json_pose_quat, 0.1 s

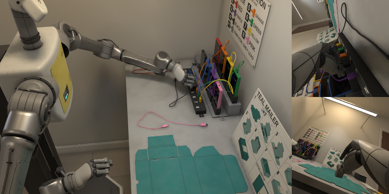R 274 -238 99, 84 31 -44, 47 -2 88, 9, tips 17 33 122, 18 68 124, 7 47 81, -11 44 71. L 737 299 64, 91 -1 -42, -1 100 -4, 0, tips 19 -43 120, 21 -58 122, 7 -47 74, -11 -44 65. Base. Camera 398 -912 1025, 4 76 -65, 100 -8 -4
{"right": {"position": [0.274, -0.238, 0.099], "rotation": [0.263, 0.546, 0.649, 0.461], "gripper": 0.009, "thumb": [0.017, 0.033, 0.122], "index": [0.018, 0.068, 0.124], "middle": [0.007, 0.047, 0.081], "ring": [-0.011, 0.044, 0.071]}, "left": {"position": [0.737, 0.299, 0.064], "rotation": [0.538, -0.015, 0.843, -0.017], "gripper": 0.000, "thumb": [0.019, -0.043, 0.120], "index": [0.021, -0.058, 0.122], "middle": [0.007, -0.047, 0.074], "ring": [-0.011, -0.044, 0.065]}, "base": [0.000, 0.000, 0.000]}

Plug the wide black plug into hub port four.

{"right": {"position": [0.275, -0.238, 0.099], "rotation": [0.262, 0.546, 0.649, 0.460]}, "left": {"position": [0.738, 0.300, 0.050], "rotation": [0.536, -0.015, 0.844, -0.016], "thumb": [0.020, -0.057, 0.115], "index": [0.022, -0.046, 0.115], "middle": [0.007, -0.047, 0.071], "ring": [-0.011, -0.044, 0.063]}}
